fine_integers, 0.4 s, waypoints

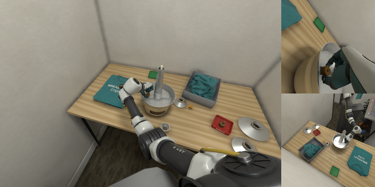R 582 -304 143, -14 -32 -94, 72 -68 13, 11, tips 13 28 124, 16 64 125, 7 43 66, -10 41 58, -21 40 53. Base. Head -23 46. Camera 65 -34 751, 64 -27 -72, -39 -92 0
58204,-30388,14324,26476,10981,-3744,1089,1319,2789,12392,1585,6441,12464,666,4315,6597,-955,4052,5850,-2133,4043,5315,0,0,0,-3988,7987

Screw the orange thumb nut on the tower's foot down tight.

58382,-30475,14344,28992,4707,-3607,0,1361,2736,12388,1574,6496,12464,667,4313,6617,-963,4058,5819,-2099,4034,5323,6,-7,2,-3972,7990
